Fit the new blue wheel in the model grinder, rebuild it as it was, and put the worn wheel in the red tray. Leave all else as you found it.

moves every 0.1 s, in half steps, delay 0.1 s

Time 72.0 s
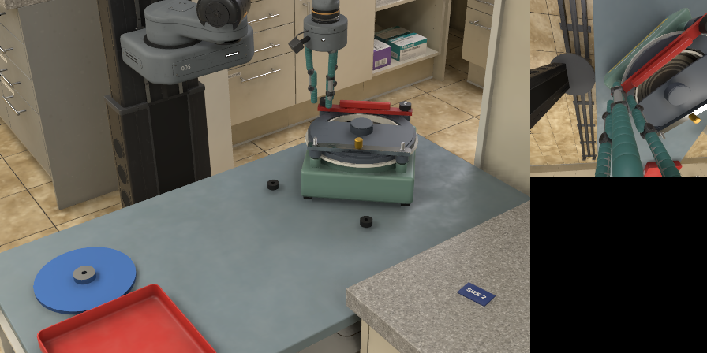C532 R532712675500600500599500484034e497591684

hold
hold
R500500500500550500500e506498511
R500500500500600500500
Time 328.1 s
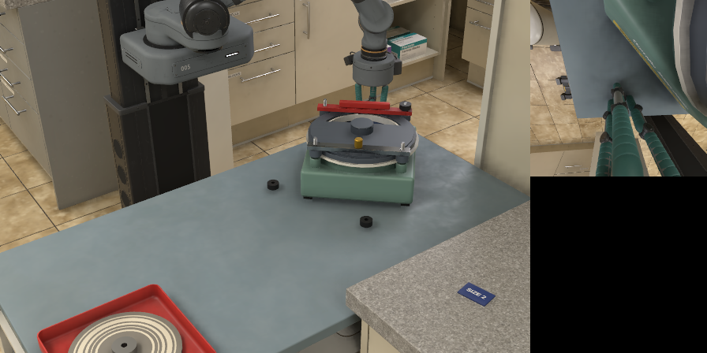C532 R563745698500600500479500402026e526626691

hold
hold
R500500500500500500495
hold
hold
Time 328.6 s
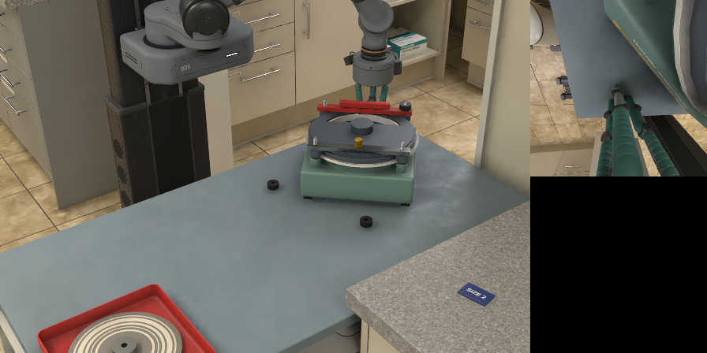C532 R563745698500600500479500402026e526626691

hold
hold
R498478498500460500500
R495454497500418500500
R489430494500404500500
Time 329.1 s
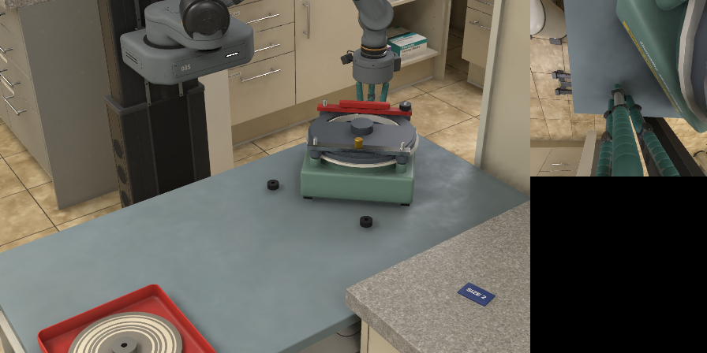C532 R563740697501600500508500400025e524622690

R483414489500404502500
R481404486500402502500
R480402484500402502500
R478402482498402502500
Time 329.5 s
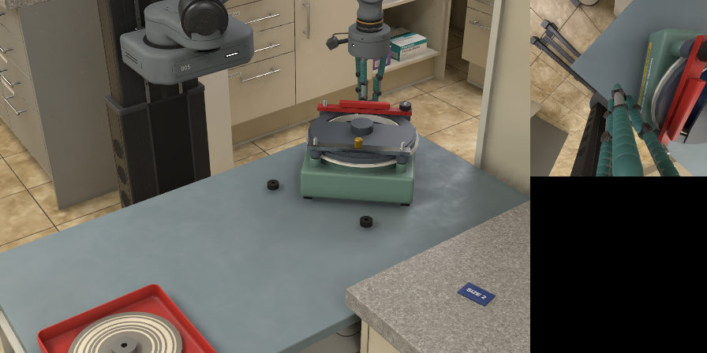C532 R559720695501600500572499431025e513609687

R471404477498402502500
R457418468498404502500
R442434457500404502500
R432446449500402502500
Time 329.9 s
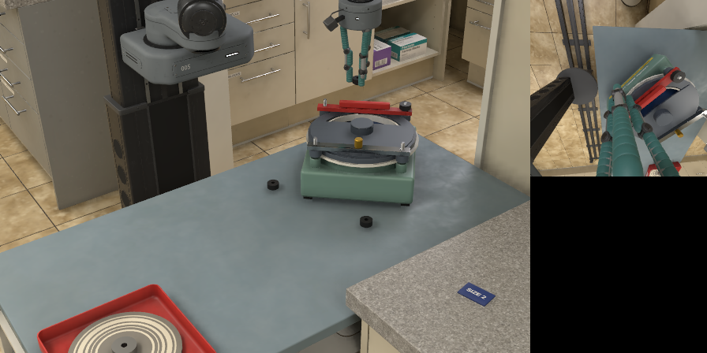C532 R550702688501600500600499496025e499598682

R427456446501402504500
R430472449498402502500
R440484455498408502500
R459500468500432502500
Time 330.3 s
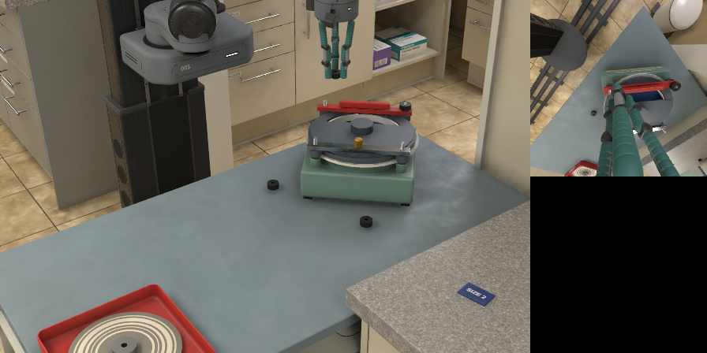C532 R535696677501600500578499562025e484592676

R476514483500458502500
R491514494498480502500
hold
hold
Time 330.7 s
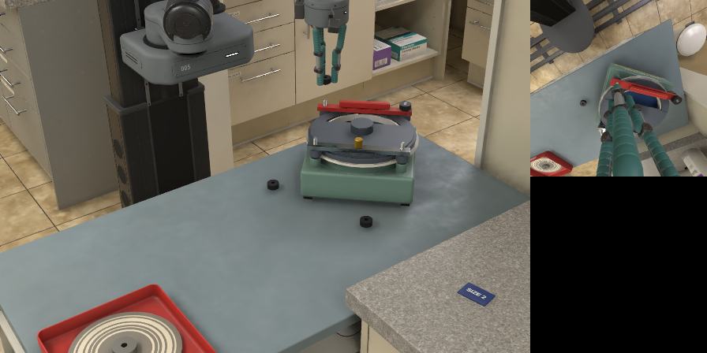C532 R532698675500600500564500576025e482592675

hold
hold
R500518500
R500538500
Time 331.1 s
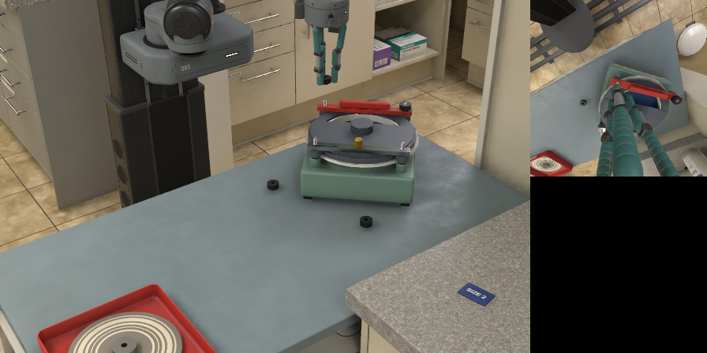C532 R532698675500600499565500576025e483592675

R500546500
R500542500
R498530500
R498518500
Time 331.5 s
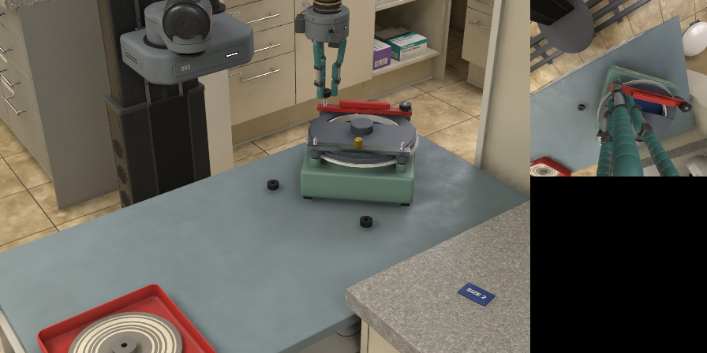C532 R532707675500600499565501576025e487595675

R500510500
R500508500
R500506500
hold
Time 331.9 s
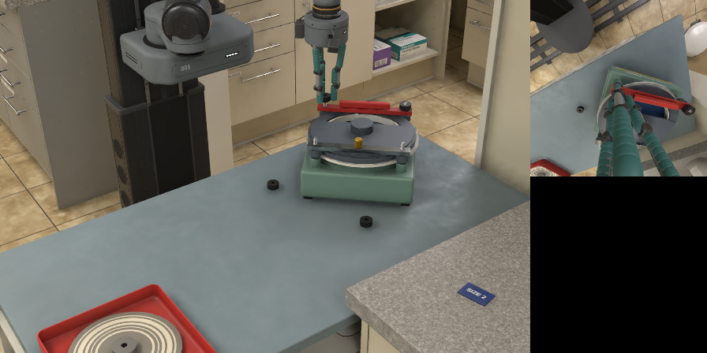C532 R532710675500600500565500576025e489596675

hold
hold
R500506500
R500512500
R500512500e502508498
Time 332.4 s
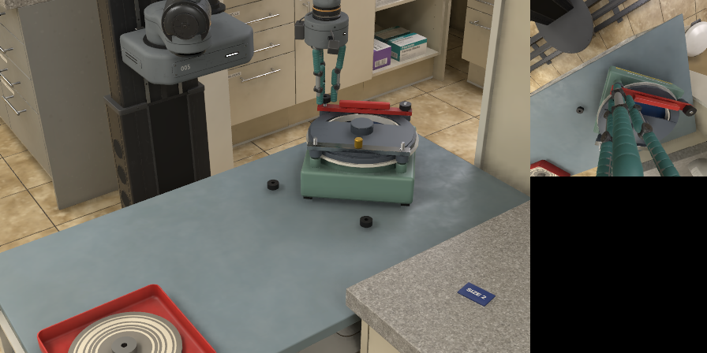C532 R532710675500600500565500576025e489596675

R500508500502508500500e501508496
R500504500500548500500e500506498
R500504500500594500500
R500504500500616500500
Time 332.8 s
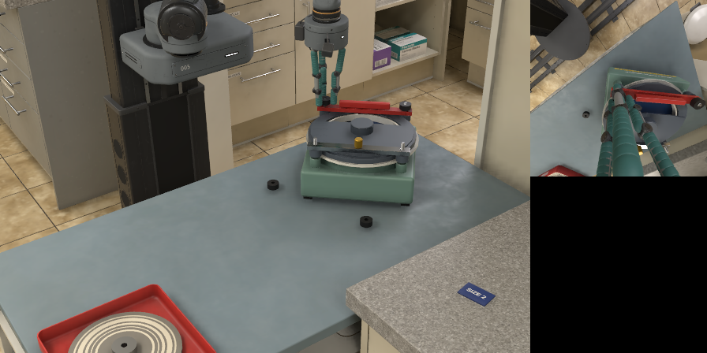C532 R532711675500600500581500559025e490597674

R500504500500622500500
R500504500500622500500
R498504500500622500500
R498504500498622500500
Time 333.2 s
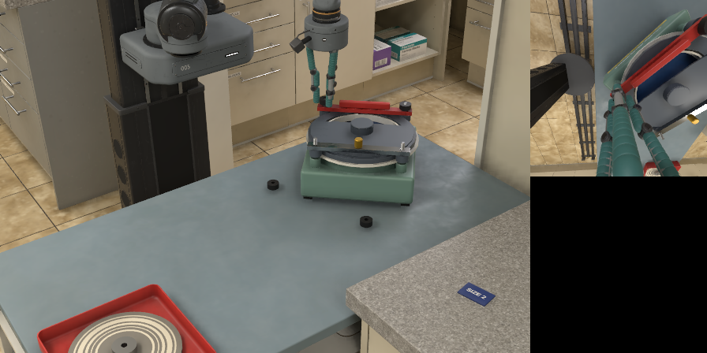C532 R532711675501600500593500463025e489597674

R498504500498622500500
R498504500500622500500
R498504500500622500500
R498504502500622500500
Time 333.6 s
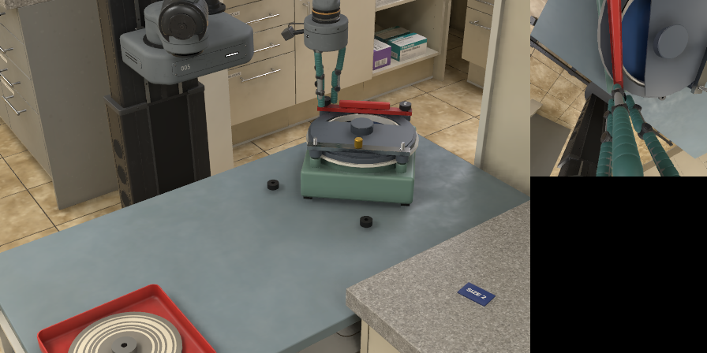C532 R532712675501600500529500404025e490597674

R498502502500622500500
R498502502500622500500
R498502502500622500500
R500502502500622500500
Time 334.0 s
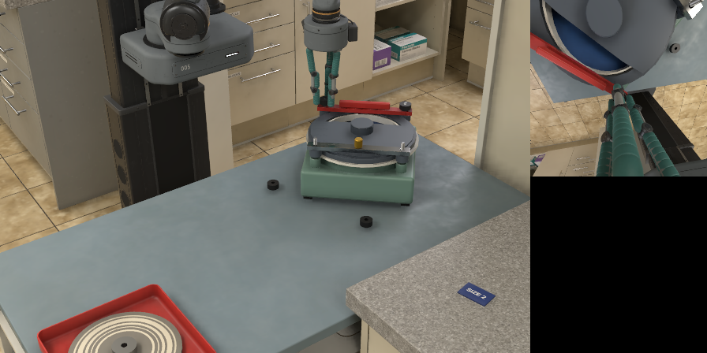C532 R532712675500600500444500417025e490597674

R500502502500622500500
R500502502500622500500
R500502502500624500500
R500502502498624500500
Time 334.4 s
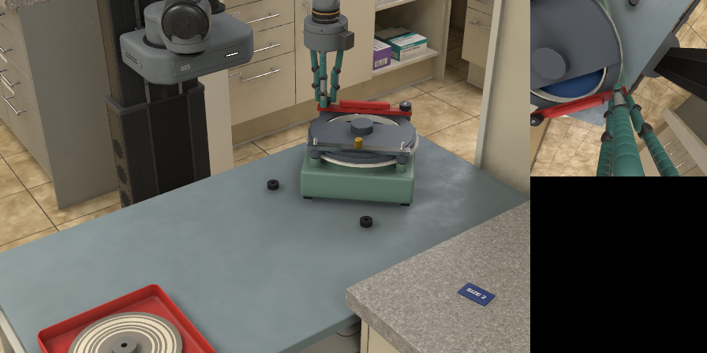C532 R532712675501600500400501493025e490596675

R500502502498622500500e500504502
R500502502500622500500
R500500502500614500510
R500500502500572500508
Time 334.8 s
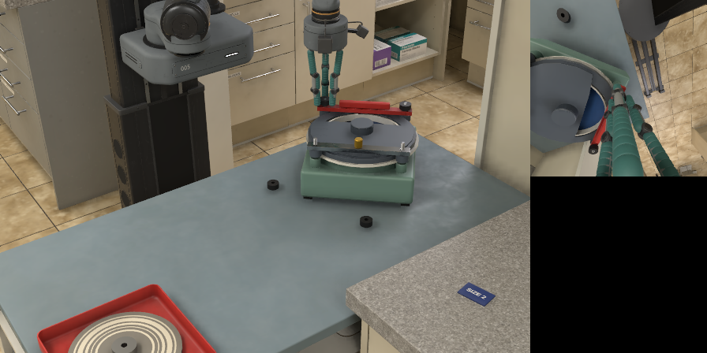C532 R532712675501600500424500565025e490597674

R500500500500526500500
R500500500
R500500500500492500500
R502500500500450500500
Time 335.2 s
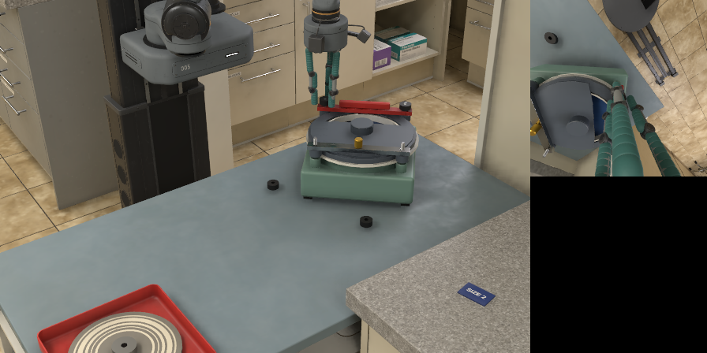C532 R532712675500600500438500579034e490597675

R502500500500404500500
R500500500500384500500
R498500500500380500500
R500500500500378502500
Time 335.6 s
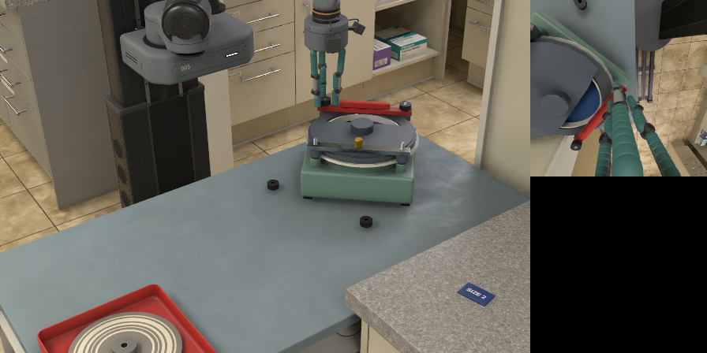C532 R532712675500600500401500512034e490597675

R500500500500378502500
R500500500502380500500
R500500500502380500500
R500500498502380500500
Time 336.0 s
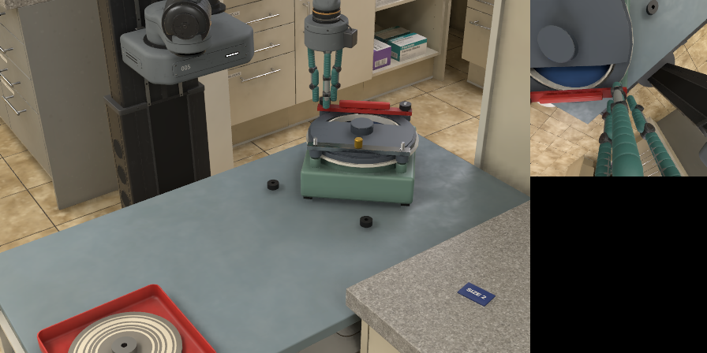C532 R532712675500600500429500430034e490597675

R500502500500378500500
R500502500500378500500
R500500500500380502500
R500498500500380502500
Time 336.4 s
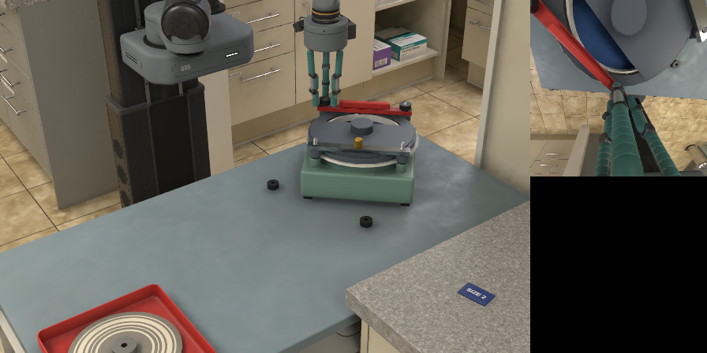C532 R532712675500600500500500400034e490597675

R500500500500380500500
R500500500502378500500
R500500500502378502500
R500500500500380500500
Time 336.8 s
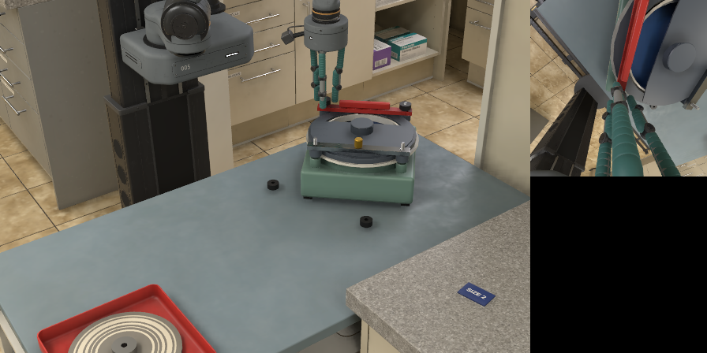C532 R532712675500600500578500437034e490597675

R500502500500380500500
R500500500500380500500
R500500500500380500500
R500500500500378500500
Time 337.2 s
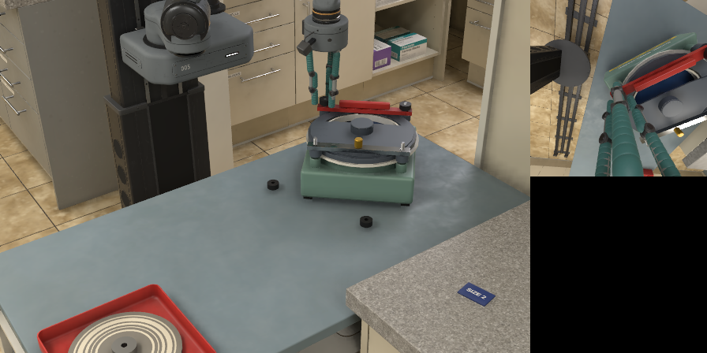C532 R532712675500600500595500532034e490597675

R500500500500386500488
R500500500500430500500
R500500500500474500500
hold
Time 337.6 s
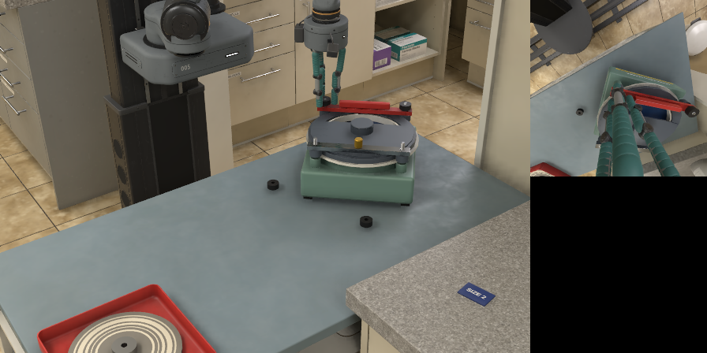C532 R532712675500600500564500577026e490597675

hold
hold
R500500500500510500495
R500500500500550500500
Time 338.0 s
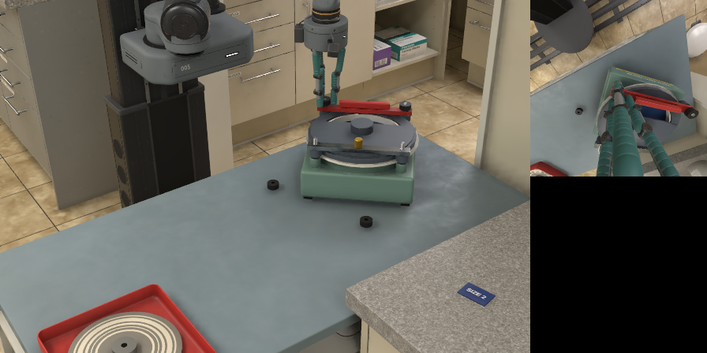C532 R532712675500600500566500575026e490597675

R500500500500594500500e495506497
R500500500500616500500
R500500500500622500500
R500500500500622500500
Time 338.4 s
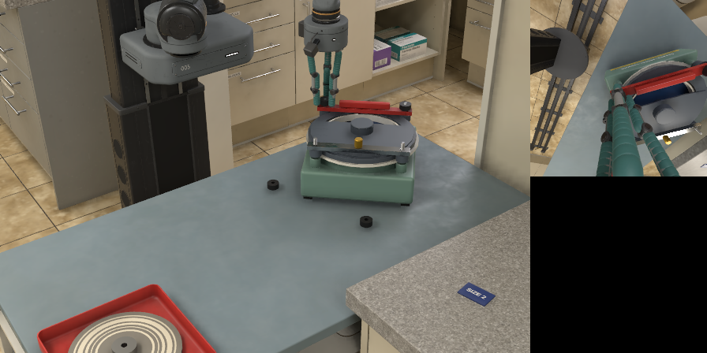C532 R532712675500600500600500507025e490598674

R500500500500620500500
R500500500498620500500
R500500500498622500500
R500500500500622500500
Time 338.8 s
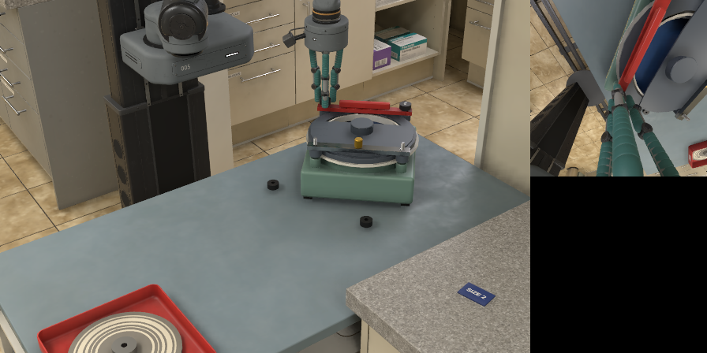C532 R532712675500600500575500434025e490597674

R498500500500620500500
R498500500500620500500
R498500500500622500500
R498500500498622500500
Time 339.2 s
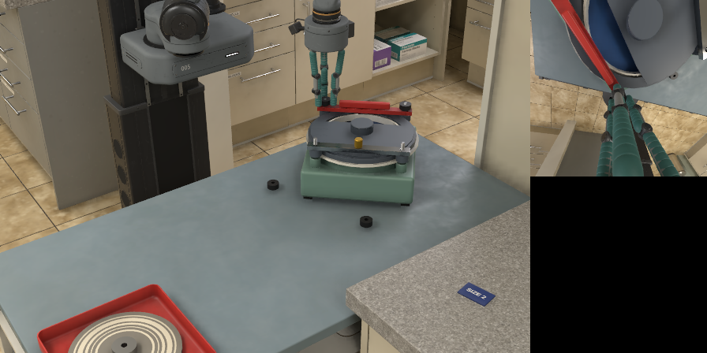C532 R532712675500600500485500401025e490597674

R498500502498622500500
R498500502500620500500
R498500502500620500500
R498500502500622500500
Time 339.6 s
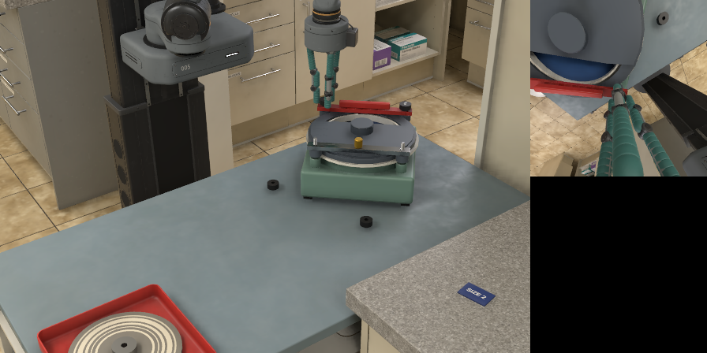C532 R532712675500600500419500441025e490597675

R498500502500622500500
R500500502498620500500e498504500
R500500502498620500500
R500500502500622500500
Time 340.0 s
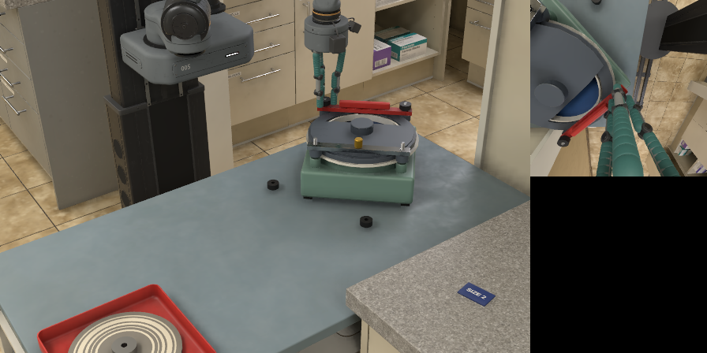C532 R532712675500600500407500537025e490597674

R500500502500614500510
R500500502500570500508
R500500502500526500500
hold
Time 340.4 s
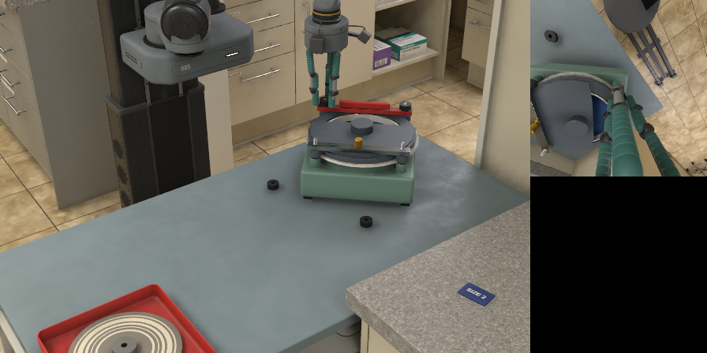C532 R532712675500600500440500580033e490597675

hold
hold
R500500500500450500500
R500500500500400500500
R500500500500380500500
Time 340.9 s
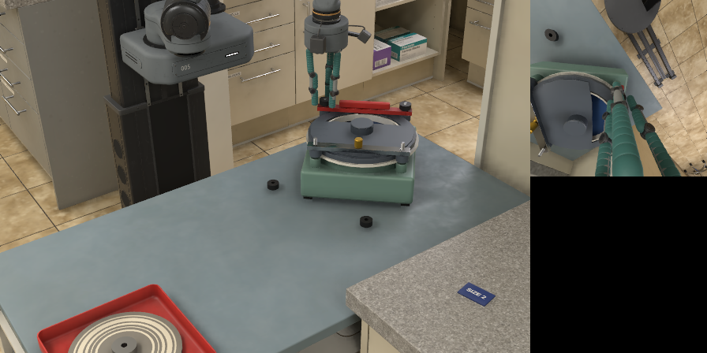C532 R532712675500600500430500571034e490597675

R500500500500380500500
R500500500500378500500
R500500500502378500500
R500500500502380502500
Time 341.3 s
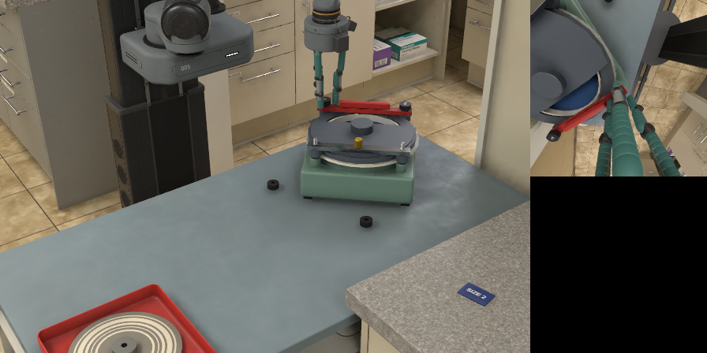C532 R532712675500600500401500489033e490597675

R500500498500380500500
R500500500500378500500
R500500500500380500500
R500500500502380502500
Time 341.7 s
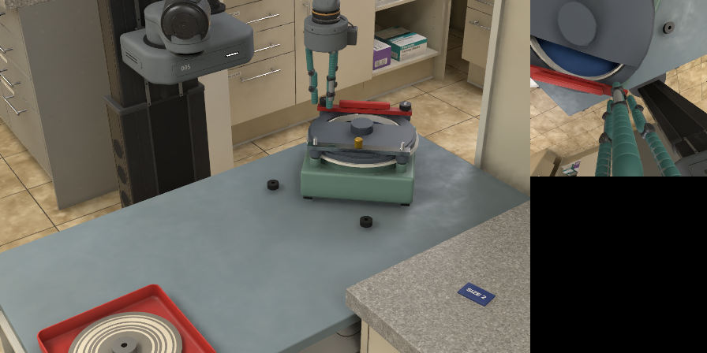C532 R532712675500600500446500416034e490597675

R500500500502378502500
R500500500500380500500
R500500500500380500500
R500500500500380500500
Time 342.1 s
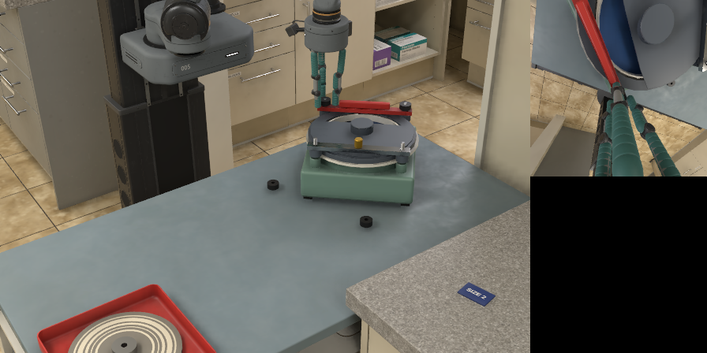C532 R532712675500600500532500405034e490597675

R500500500500378500500
R500500500500378500500
R500500500500380502500
R500500500500380502500
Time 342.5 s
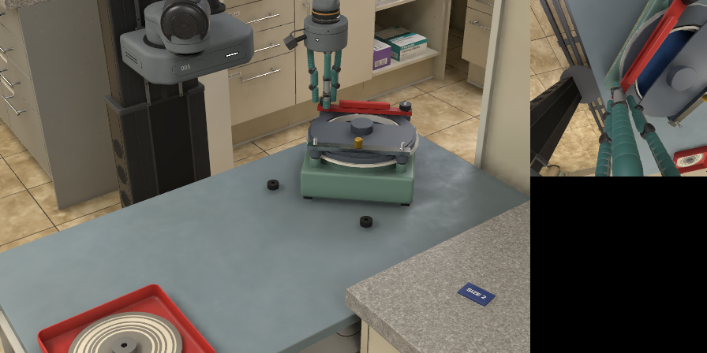C532 R532712675501600500597499477033e490597675

R500500500502378500500
R500500500502378500500
R500500500500388500488
R500500500500430500500
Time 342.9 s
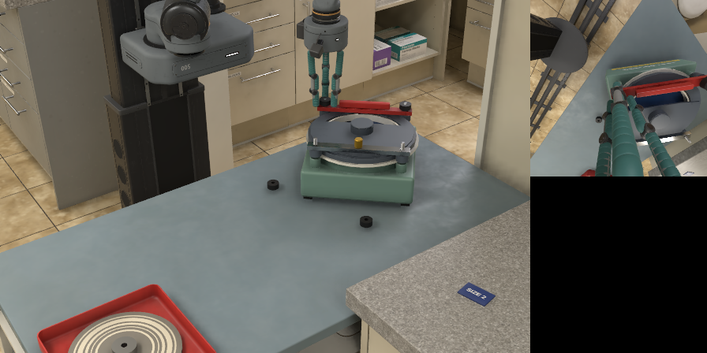C532 R532712675500600500579500561033e490597675

R500500500500474500500
hold
R500500502
hold
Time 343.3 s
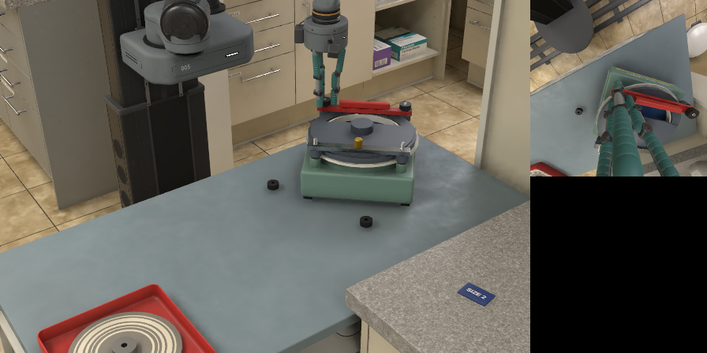C532 R532712675500600500564500577026e490597674

R500500502500508500495
R500500502500550500500e498506498
R500500502500596500500
R500500502500618500500
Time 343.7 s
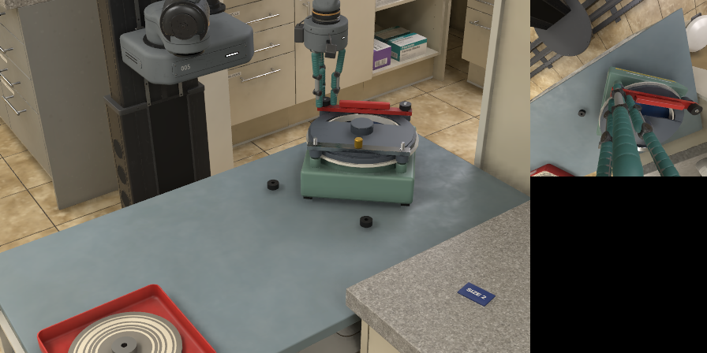C532 R532712675500600500575500566025e490597674

R500500502500620500500
R500500502500620500500
R500500502498622500500
R500500500498622500500
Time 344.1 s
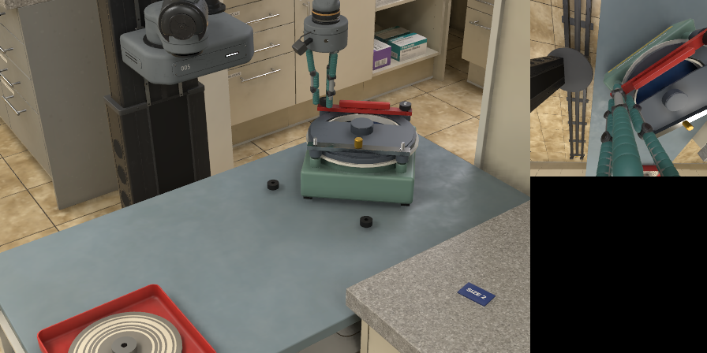C532 R532712675500600500599500485025e490597674

R500500500500620500500
R500500500500620500500
R500500500500622500500
R500500500500622500500
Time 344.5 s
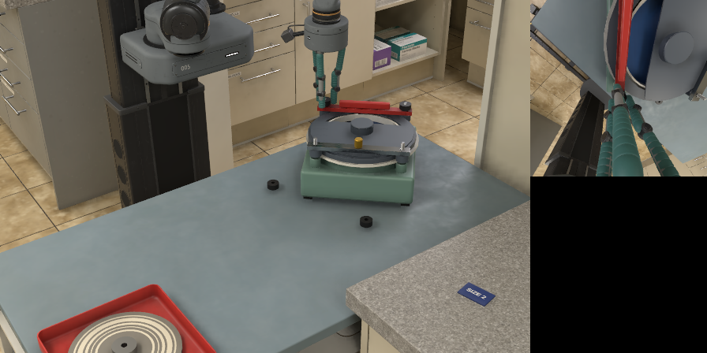C532 R532712675500600500539500408025e490597675

R500500500498620500500
R500500500498620500500e494504499
R500500500498622500500
R500500500500622500500
